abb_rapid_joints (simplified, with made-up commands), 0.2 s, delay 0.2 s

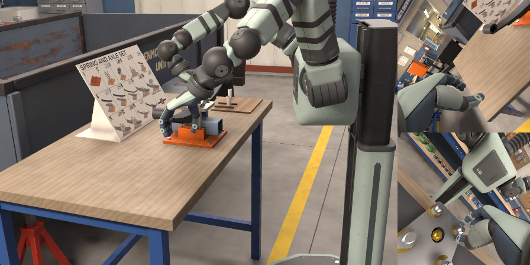R joints 131 5 26 81 -20 -85 -119, 437 -63 939, -4 1 -100, -94 34 4, 4, tips 8 27 104, 16 51 105, 5 36 59, -9 34 53. L joints 168 10 -44 116 -36 -22 -37, 434 381 997, 0 -1 -100, -97 25 0, 40, tips 37 -22 103, 17 -75 105, 6 -75 107, -11 -74 102. Torso joints 634. Base. Camera 278 1467 1388, 10 -94 -34, -99 -10 -3
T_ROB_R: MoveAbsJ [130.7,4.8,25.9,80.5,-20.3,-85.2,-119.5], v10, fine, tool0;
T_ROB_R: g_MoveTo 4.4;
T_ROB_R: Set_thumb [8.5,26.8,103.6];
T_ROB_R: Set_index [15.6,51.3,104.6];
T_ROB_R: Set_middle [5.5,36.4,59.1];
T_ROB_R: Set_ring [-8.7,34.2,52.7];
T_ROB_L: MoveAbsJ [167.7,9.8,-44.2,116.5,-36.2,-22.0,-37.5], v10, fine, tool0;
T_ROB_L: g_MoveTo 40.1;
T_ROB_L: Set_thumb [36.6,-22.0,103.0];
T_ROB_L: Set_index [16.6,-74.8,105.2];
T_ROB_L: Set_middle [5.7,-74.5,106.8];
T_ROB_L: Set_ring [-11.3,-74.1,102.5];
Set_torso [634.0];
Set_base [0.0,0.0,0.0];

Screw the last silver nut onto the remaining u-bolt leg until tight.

T_ROB_R: MoveAbsJ [131.9,9.2,27.6,84.9,-16.8,-77.8,-112.3], v100, fine, tool0;
T_ROB_R: g_MoveTo 0.0;
T_ROB_R: Set_thumb [19.5,59.1,87.2];
T_ROB_R: Set_index [18.7,24.5,90.1];
T_ROB_R: Set_middle [5.5,36.5,55.2];
T_ROB_R: Set_ring [-8.7,34.2,49.5];
T_ROB_L: MoveAbsJ [167.5,9.9,-44.2,116.3,-36.2,-22.0,-37.5], v10, fine, tool0;
T_ROB_L: g_MoveTo 39.9;
T_ROB_L: Set_thumb [36.7,-21.9,102.9];
T_ROB_L: Set_index [16.2,-74.0,105.1];
T_ROB_L: Set_middle [6.0,-73.6,106.6];
T_ROB_L: Set_ring [-11.2,-74.7,102.5];
Set_base [0.0,-0.1,0.0];
